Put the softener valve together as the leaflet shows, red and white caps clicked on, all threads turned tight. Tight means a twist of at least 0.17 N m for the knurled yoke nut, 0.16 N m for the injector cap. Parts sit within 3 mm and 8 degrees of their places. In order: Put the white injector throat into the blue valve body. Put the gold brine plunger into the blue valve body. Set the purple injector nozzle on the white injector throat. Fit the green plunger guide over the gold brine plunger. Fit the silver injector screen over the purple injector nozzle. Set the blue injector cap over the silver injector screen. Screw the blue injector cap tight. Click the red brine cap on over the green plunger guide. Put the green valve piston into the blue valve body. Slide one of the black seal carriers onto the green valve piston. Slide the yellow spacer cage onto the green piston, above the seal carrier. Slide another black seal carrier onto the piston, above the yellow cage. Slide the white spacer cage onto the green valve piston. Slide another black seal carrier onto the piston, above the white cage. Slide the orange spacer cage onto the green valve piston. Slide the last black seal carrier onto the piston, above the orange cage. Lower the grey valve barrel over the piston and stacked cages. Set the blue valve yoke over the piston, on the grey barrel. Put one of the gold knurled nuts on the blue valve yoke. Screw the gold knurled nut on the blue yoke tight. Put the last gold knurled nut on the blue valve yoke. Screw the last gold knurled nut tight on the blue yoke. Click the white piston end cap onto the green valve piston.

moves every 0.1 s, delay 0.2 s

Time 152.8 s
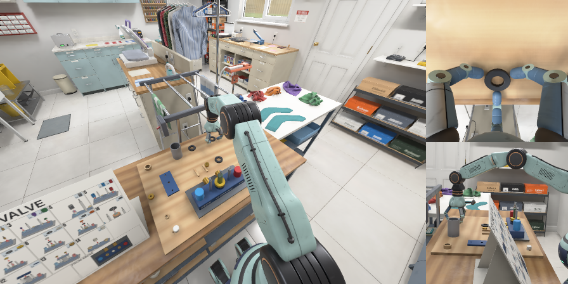C544 R500658417500600500400500496050t500467634i529517634m471516634e521565338

hold
R500504500i501500501
hold
Rt500500501
Rm499501501
hold
hold
Rt500505499i496497499m504498499
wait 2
Ri495497499m505497499
R500503500t500499500i496498498m504498498
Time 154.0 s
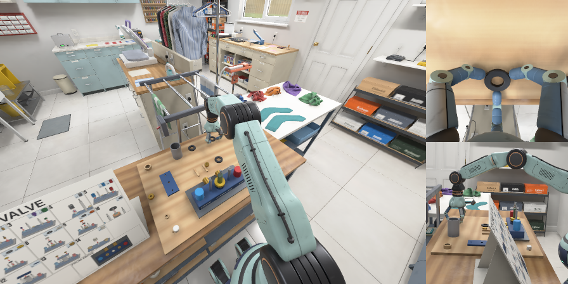C544 R500658417500600500400500496045t500470633i526515633m473515633e521565338

Rt500504498i490495495m510494495
Rt500509496i485492491m515492491
Rt500510496i484492491m516492491
Rt500510496i486492492m515493492
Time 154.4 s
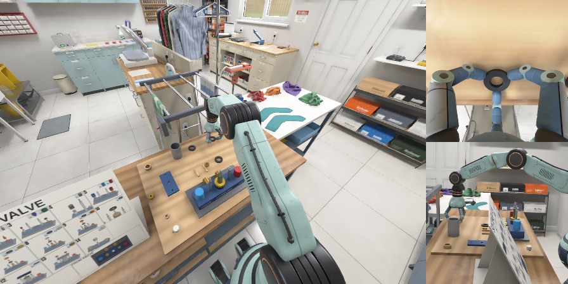C544 R500658417500600500400500496041t500470632i524514632m475514632e521565338

hold
hold
R500493494
R501485487
R503478475
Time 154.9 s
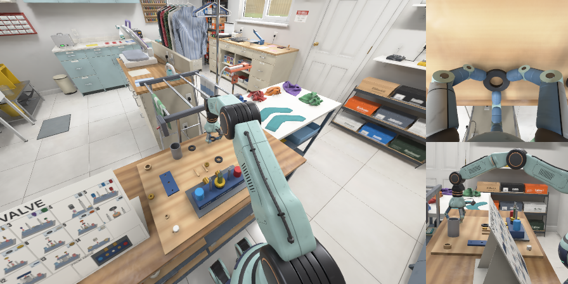C544 R500658417500600500400500496039t500471632i524513631m476513631e521565338

R504476465
R504473459
R503473456
R503472455
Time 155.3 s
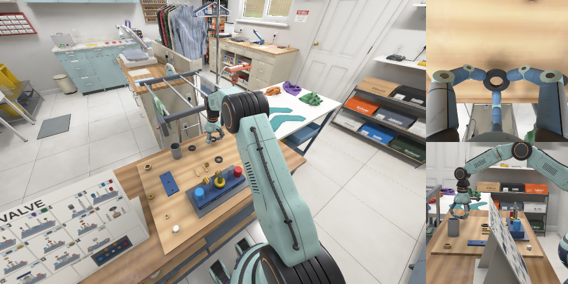C544 R501652408499600501400500497039t500471632i524513631m476513631e522551330

R504472456
R504472456
R504472456
R504472455
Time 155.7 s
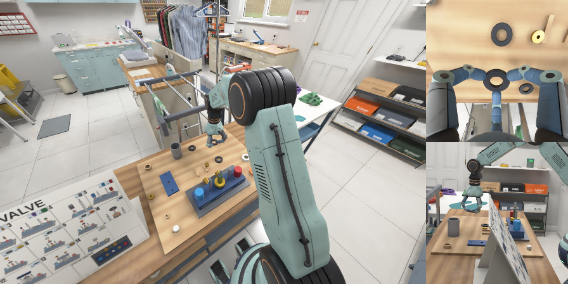C544 R502638387499600501400499497039t500471632i524513631m476513631e524533314

R504473456
R504472456
R504472456
R504472455i487491493m514493493
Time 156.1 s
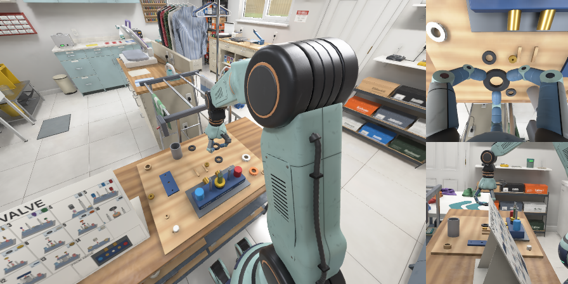C544 R504627368499600501400499497039t500471632i524513631m476513631e529521295

R504472456
R504472455
R504476456
R503492460
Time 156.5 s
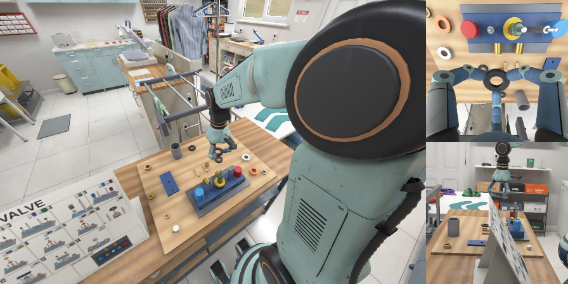C544 R506614349499600501400499497039t500471632i524512632m476513631e535513275

R502512466
R501528481
R500535494
R500531500
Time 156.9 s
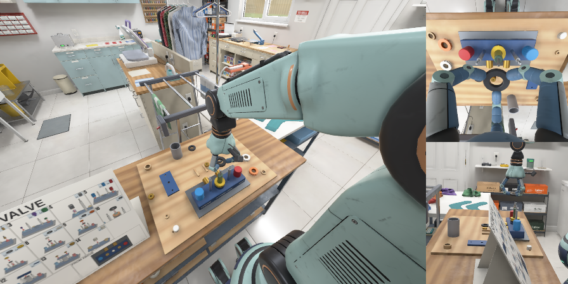C544 R507610333499600501400499497039t500471632i524512632m476513631e542511261

R500521500
R500510500
hold
hold
